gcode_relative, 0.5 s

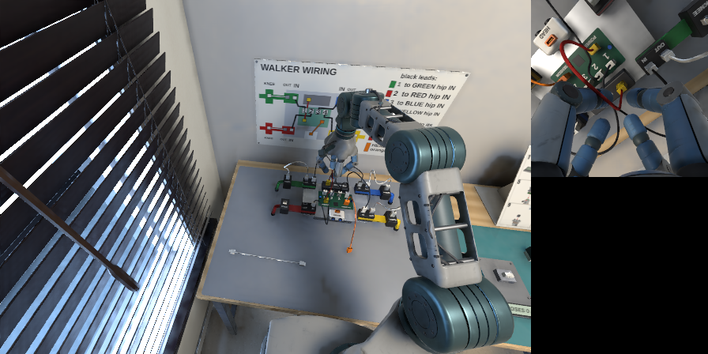R 656 57 166, 0 0 -100, 99 10 0, 25, tips 0 -24 157, 24 0 158, 0 20 157, -30 0 157. Base. Camera 17 178 806, 65 13 -75, 19 -98 0

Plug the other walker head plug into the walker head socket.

G91 G1 X-8.5 Y-2.9 Z47.0 A0.0 B0.0 C0.2 S24.9
